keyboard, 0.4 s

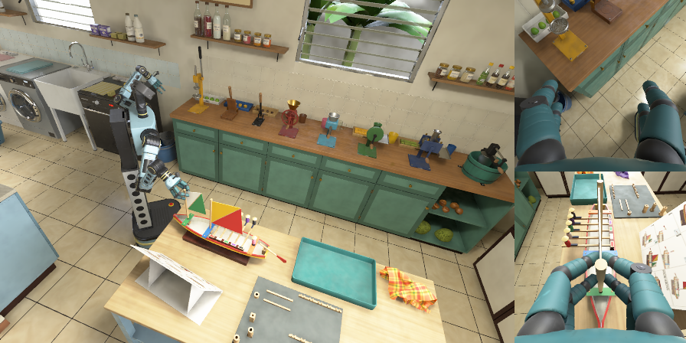R -305 1046 1059, 74 60 -30, -37 -1 -93, 0, tips 19 -6 130, 19 7 130, -19 12 131, -19 -10 131. L -774 963 2296, 53 78 33, 44 7 -89, 112, tips 19 66 131, 19 -66 131, -19 -66 131, -19 66 131. Base. Camera 1358, 5 62 78, 100 -8 0

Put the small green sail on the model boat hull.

R> f7 s1 e1
